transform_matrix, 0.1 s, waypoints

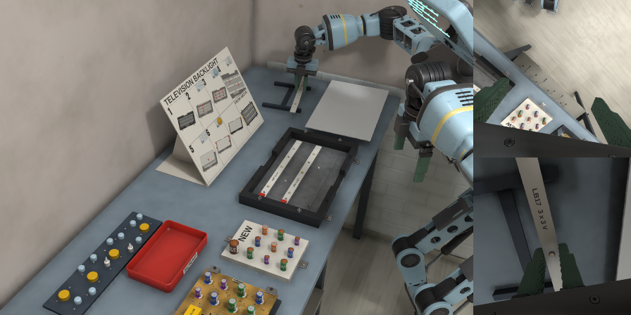R 404 -633 50, -1 0 -100, -93 36 0, 19. L 342 200 316, -1 -2 -100, -2 100 -2, 110. Base. Camera 831 1127 1025, -8 -81 -59, -100 10 1
right matrix: -0.358 -0.934 -0.005 0.404 -0.934 0.358 -0.003 -0.633 0.005 0.003 -1.000 0.050; gripper: 0.019
left matrix: -1.000 -0.016 -0.015 0.342 -0.016 1.000 -0.024 0.200 0.015 -0.023 -1.000 0.316; gripper: 0.110
base: 0.000 0.000 0.000

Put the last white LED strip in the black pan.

right matrix: -0.121 -0.993 -0.004 0.405 -0.993 0.121 -0.005 -0.616 0.005 0.003 -1.000 0.079; gripper: 0.000
left matrix: -1.000 -0.015 -0.016 0.342 -0.015 0.999 -0.030 0.200 0.017 -0.029 -0.999 0.315
base: 0.000 0.000 0.001
